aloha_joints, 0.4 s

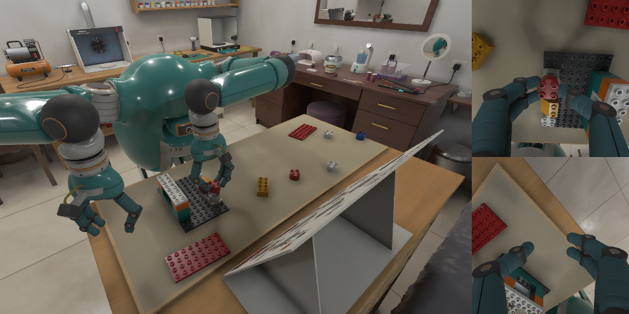R joints 113 91 -71 107 -75 98 -6, 472 -333 953, -3 -4 -100, -64 -77 5, 46, tips 0 -32 145, 12 31 146, -12 31 146. L joints 129 27 -77 83 -77 93 -9, 464 -88 928, 0 3 -100, -5 -100 -3, 22, tips 0 18 145, 12 -21 146, -12 -20 146. Torso joints 373. Base. Camera 886 -332 1334, -66 50 -56, 62 79 -2
[2.257, 0.476, -1.349, 1.446, -1.351, 1.615, -0.159, 0.17, 0.000, 0.018, 0.145, 0.012, -0.021, 0.146, -0.012, -0.020, 0.146, 1.976, 1.593, -1.234, 1.875, -1.308, 1.709, -0.113, 0.37, 0.000, -0.032, 0.145, 0.012, 0.031, 0.146, -0.012, 0.031, 0.146, 0.373, 0.000, 0.000, 0.000]

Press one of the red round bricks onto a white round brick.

[2.257, 0.461, -1.369, 1.464, -1.382, 1.604, -0.139, 0.06, 0.000, -0.009, 0.131, 0.012, 0.001, 0.137, -0.012, 0.001, 0.138, 1.976, 1.592, -1.234, 1.874, -1.308, 1.710, -0.112, 0.37, 0.000, -0.032, 0.145, 0.012, 0.031, 0.146, -0.012, 0.032, 0.146, 0.373, 0.000, 0.000, 0.000]
